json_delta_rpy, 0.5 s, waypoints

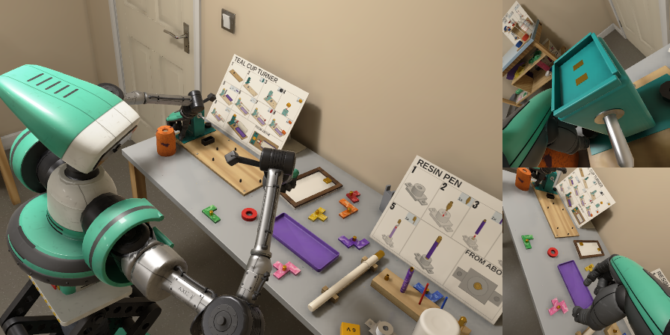R 395 -299 308, 0 -1 -100, 82 58 0, 23, tips 15 21 124, 15 73 125, 6 43 74, -10 41 66, -21 39 60. L 624 413 32, -2 -2 -100, 11 -99 2, 7, tips -1 -30 124, 32 -60 126, 6 -44 69, -10 -42 62, -21 -40 56. Base. Camera -266 -870 1068, 57 56 -61, 73 -68 6

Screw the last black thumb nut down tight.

{"right": {"position": {"x": 0.0, "y": -0.3, "z": 0.0}, "thumb": {"thumb_x": 0.1, "thumb_y": 0.6, "thumb_z": 0.0}, "index": {"index_x": -0.1, "index_y": -0.4, "index_z": 0.0}, "middle": {"middle_x": 0.0, "middle_y": 0.1, "middle_z": 0.2}, "ring": {"ring_x": 0.0, "ring_y": 0.0, "ring_z": 0.2}, "little": {"little_x": -0.4, "little_y": 0.0, "little_z": -0.2}}, "left": {"position": {"x": 0.4, "y": -0.3, "z": 0.0}, "rotation": {"roll": 0.0, "pitch": 0.0, "yaw": -0.1}, "grip": 0.09, "thumb": {"thumb_x": 18.5, "thumb_y": -1.7, "thumb_z": -1.9}, "index": {"index_x": -16.2, "index_y": 1.4, "index_z": -2.0}, "middle": {"middle_x": -0.1, "middle_y": -0.1, "middle_z": -0.6}, "ring": {"ring_x": -0.1, "ring_y": 0.1, "ring_z": -0.8}, "little": {"little_x": 0.3, "little_y": 0.0, "little_z": 0.0}}, "base": {"forward": -0.1, "left": -0.1, "turn_left": 0.0}}
